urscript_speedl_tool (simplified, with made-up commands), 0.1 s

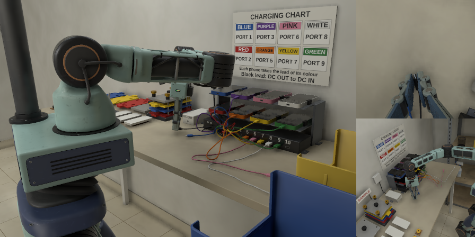R -20 379 1187, -14 99 2, 18 0 98, 10. Base. Camera 417, -1 28 96, 100 3 0

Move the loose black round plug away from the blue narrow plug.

speedl(in_tool([0.052, 0.052, 0.005, -0.08, -0.08, 0.45]), a=5)
rq_move(255)
set_base([0.000, 0.000, 0.00])
